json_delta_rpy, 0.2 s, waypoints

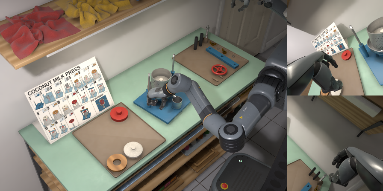R 489 -403 1162, 34 1 -94, 94 0 34, 27, tips 17 25 123, 25 68 124, 6 68 125, -13 40 66. L 508 389 999, 2 9 -100, -97 -25 -4, 25, tips 17 -17 123, 26 -75 125, 6 -44 75, -13 -40 66. Base. Camera -144 1377 2236, 42 -57 -70, -81 -59 0

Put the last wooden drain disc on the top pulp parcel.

{"right": {"position": {"x": -0.1, "y": 0.2, "z": 0.2}, "rotation": {"roll": -0.1, "pitch": 0.0, "yaw": 0.0}, "thumb": {"thumb_x": -0.4, "thumb_y": -0.5, "thumb_z": -0.1}, "index": {"index_x": 0.0, "index_y": 0.5, "index_z": -0.1}, "ring": {"ring_x": -0.2, "ring_y": 0.0, "ring_z": 0.1}}, "left": {"position": {"x": -11.1, "y": 54.0, "z": -4.1}, "rotation": {"roll": 0.1, "pitch": 0.7, "yaw": 6.0}, "thumb": {"thumb_x": 0.2, "thumb_y": -0.7, "thumb_z": 0.0}, "index": {"index_x": 0.2, "index_y": -0.1, "index_z": 0.0}, "middle": {"middle_x": 0.0, "middle_y": 0.0, "middle_z": 0.1}, "ring": {"ring_x": -0.2, "ring_y": -0.4, "ring_z": -0.3}}, "base": {"forward": 0.0, "left": 0.1, "turn_left": 0.0}}
